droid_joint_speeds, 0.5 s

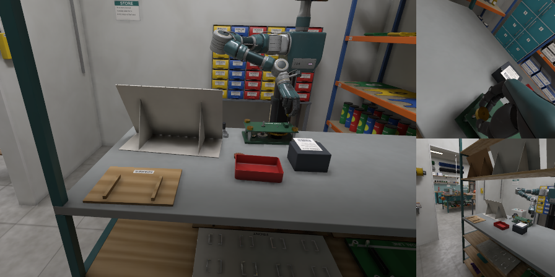R joints 99 67 -122 136 -143 54 -107, 428 -152 118, 1 0 -100, 96 28 1, 19, tips 14 30 124, 24 64 125, 6 64 125, -10 43 56, -22 42 51. Torso joints 760. Base. Camera 1533 -607 455, -92 6 -39, 5 100 2

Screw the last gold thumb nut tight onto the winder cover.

[-0.02, -0.01, 0.00, -0.03, -0.02, -0.02, 0.01, 0.95, 0.000, -0.002, 0.002, 0.000, 0.000, 0.000, 0.000, 0.000, 0.000, 0.000, 0.000, 0.000, 0.000, 0.000, 0.000, 0.000, 0.000, 0.000, 0.000]
